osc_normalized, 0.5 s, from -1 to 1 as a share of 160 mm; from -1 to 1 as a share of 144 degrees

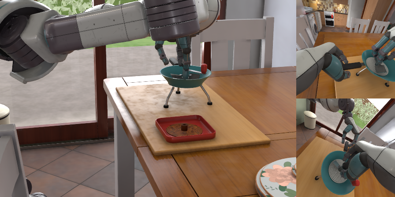R 662 -262 939, 1 -1 -100, 57 82 0, 36, tips 22 30 153, 34 86 155, 9 86 154. L 742 -99 902, -25 -56 -79, -91 41 0, 30, tips 21 -33 153, 30 -83 155, 6 -83 155. Camera -465 -1500 1406, 58 74 -34, 79 -61 1

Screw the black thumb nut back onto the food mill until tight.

[0.012, -0.011, 0.000, -0.003, 0.001, 0.301, 0.39, 0.000, 0.000, 0.000, 0.000, 0.000, 0.000, 0.000, 0.000, 0.000, 0.000, 0.001, 0.000, 0.000, 0.000, 0.000, 0.50, 0.000, 0.000, 0.000, 0.000, 0.000, 0.000, 0.000, 0.000, 0.000]
